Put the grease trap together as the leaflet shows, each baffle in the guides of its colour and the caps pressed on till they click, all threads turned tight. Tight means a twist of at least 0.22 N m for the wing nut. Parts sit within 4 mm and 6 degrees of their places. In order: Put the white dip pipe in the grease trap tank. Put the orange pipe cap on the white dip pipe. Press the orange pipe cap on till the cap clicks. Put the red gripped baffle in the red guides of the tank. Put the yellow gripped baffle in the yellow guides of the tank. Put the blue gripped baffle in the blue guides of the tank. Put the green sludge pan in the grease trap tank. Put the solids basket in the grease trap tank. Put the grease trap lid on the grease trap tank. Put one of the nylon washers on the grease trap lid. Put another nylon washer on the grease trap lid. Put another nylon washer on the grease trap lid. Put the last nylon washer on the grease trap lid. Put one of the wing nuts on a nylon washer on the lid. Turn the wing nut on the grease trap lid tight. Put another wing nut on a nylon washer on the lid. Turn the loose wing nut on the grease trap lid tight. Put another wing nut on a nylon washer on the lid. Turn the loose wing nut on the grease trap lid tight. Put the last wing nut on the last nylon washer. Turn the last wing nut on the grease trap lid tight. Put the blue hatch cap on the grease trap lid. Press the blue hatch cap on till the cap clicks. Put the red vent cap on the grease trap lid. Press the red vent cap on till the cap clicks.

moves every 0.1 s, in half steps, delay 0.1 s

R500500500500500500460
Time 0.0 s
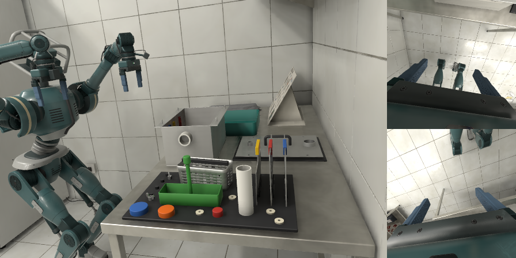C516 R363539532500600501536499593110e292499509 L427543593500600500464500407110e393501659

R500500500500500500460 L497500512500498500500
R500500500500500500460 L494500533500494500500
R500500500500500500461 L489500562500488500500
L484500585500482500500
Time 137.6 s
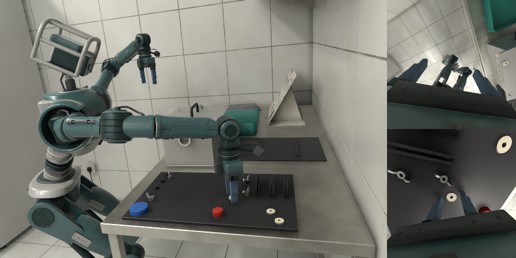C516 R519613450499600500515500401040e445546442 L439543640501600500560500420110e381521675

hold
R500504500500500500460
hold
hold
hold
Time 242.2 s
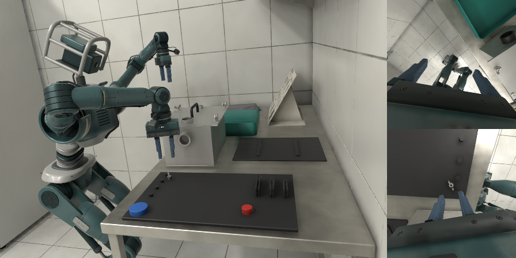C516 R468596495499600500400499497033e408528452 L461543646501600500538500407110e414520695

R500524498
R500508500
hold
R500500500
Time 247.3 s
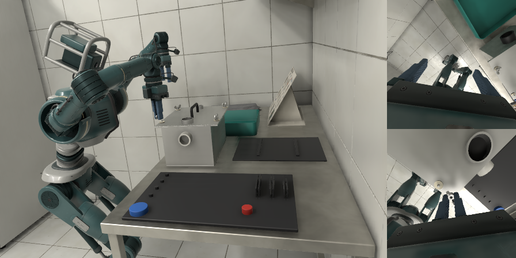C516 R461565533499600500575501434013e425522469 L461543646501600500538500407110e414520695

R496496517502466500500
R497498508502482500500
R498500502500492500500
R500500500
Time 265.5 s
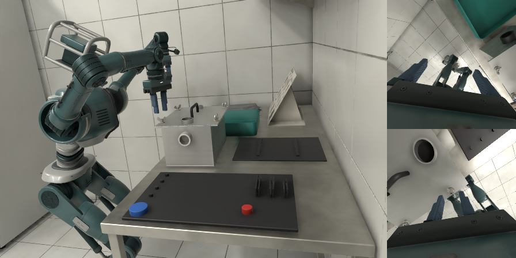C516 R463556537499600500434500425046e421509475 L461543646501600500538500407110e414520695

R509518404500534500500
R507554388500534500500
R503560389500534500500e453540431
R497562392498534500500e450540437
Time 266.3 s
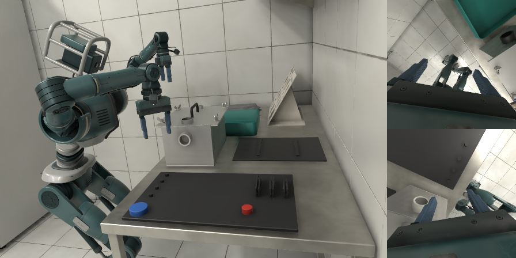C516 R462575496499600501407500462074e404523452 L461543646501600500538500407110e414520695

R481560393498534500500
R481560393500534500500
R481560393500534500500
R479562394498534500500
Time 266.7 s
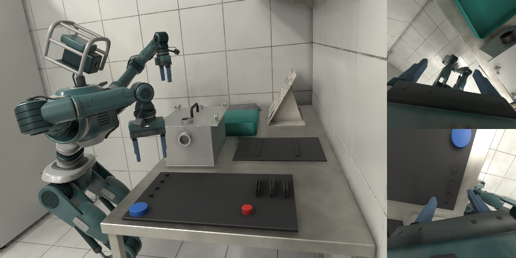C516 R458588474499600501401499487074e391535443 L461543646501600500538500407110e414520695

R478558398498532500500
R482548414498526500500
R487534439498520500500
R494518468
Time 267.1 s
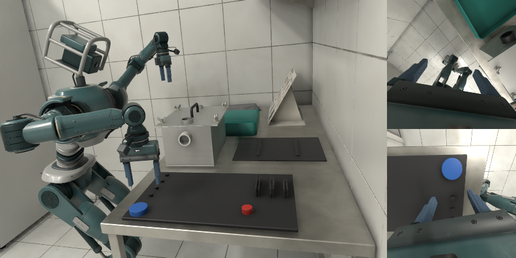C516 R453599454499600500400499507074e381545440 L461543645501600500538500407110e414520695

R497506488
hold
hold
hold
hold
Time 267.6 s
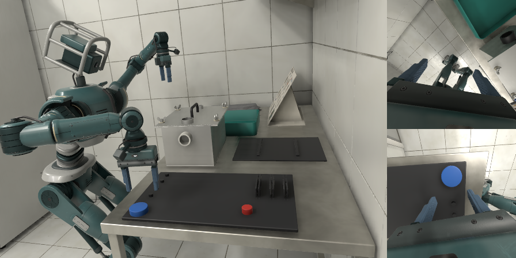C516 R452600451499600499401499510074e379547439 L461543646501600500538500407110e414520695

B500498500
B499491500
B498483499
B496478499
B496480499
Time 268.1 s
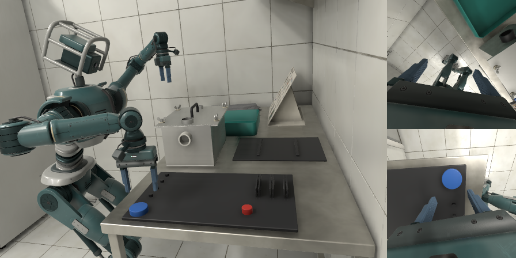C516 R452600448499600499401499510074e378546436 L460543643500600500538500407110e413520691

B498487500
hold
hold
hold
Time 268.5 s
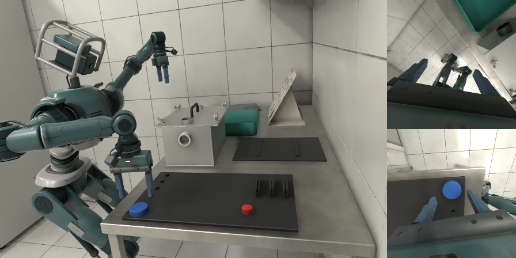C516 R450600442499600500401499510074e376547430 L459543636501600500538500407110e412520685

hold
hold
hold
R498518500
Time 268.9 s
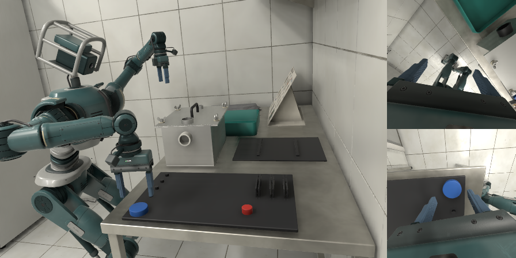C516 R450600443499600499401499510074e376547431 L459543637501600500538500407110e412520686

R498538498
R496548498
R498546498
R498536498
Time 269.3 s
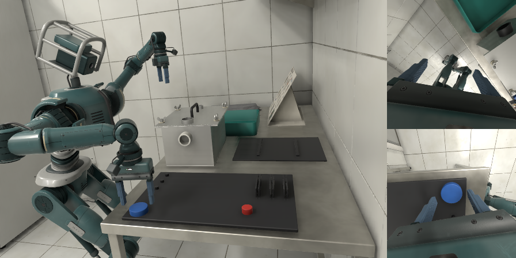C516 R449608442498600499401498510074e376548430 L459543637501600500538500407110e412520686

R500526500
R500514500
hold
hold
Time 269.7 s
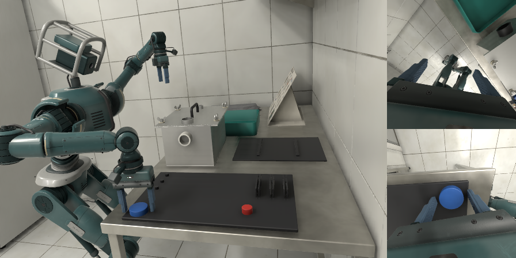C516 R449612442499600499401499510074e376549430 L459543637501600500538500407110e412520686

R500500500500500500460
R500500500500500500460
R500500500500500500460
R500500500500500500460
R500500500500500500490
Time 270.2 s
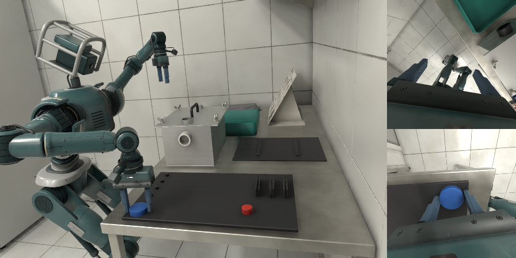C516 R449612442499600499401499510055e376549430 L459543637501600500538500407110e412520686

R500500500500500500490
R500500500500500500490
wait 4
R500474502500496500500
R503444506500492500500
R508410517502488500500
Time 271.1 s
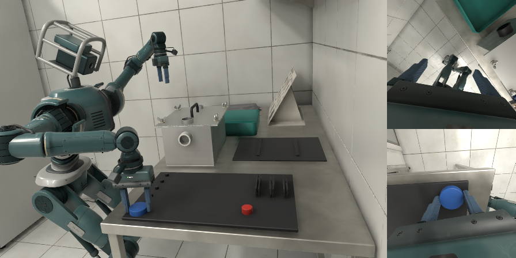C516 R449611442498600499400499509055e376549430 L459543637500600500538500407110e412520686

R512392531500482500500
R520388552500480500500
R527402571500480500500
R535420590500480500500
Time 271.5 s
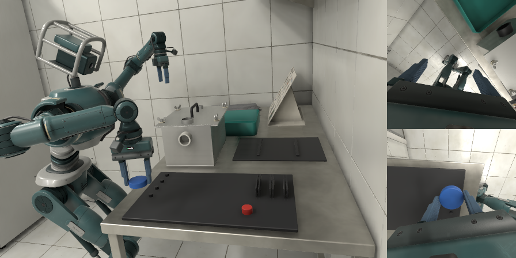C516 R453588451499600500400499496055e382541432 L459543637501600500538500407110e412520686

R538436602500480500500
R542454612500482502500
R544466616502482502500e578448543
R547472619502480500500e579450551
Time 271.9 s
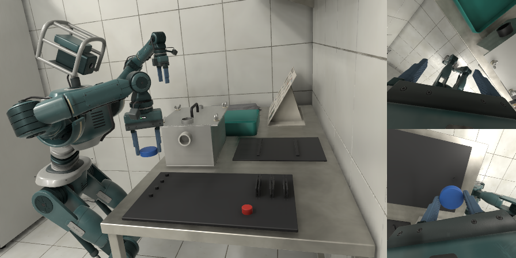C516 R460576469499600499401499484055e394533437 L459543637501600500538500407110e412520686

R546472617502480498500e577456557
R544474618502480500500e578462565
R544472618500480500500
R544472618500480500500
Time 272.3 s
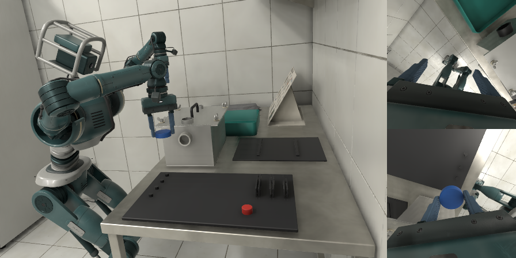C516 R470570494499600500405499470055e410524449 L459543637501600500538500407110e412520686

R544472618500482500500
R546472615502482498500
R544474614502482498500
R535478594502484498500
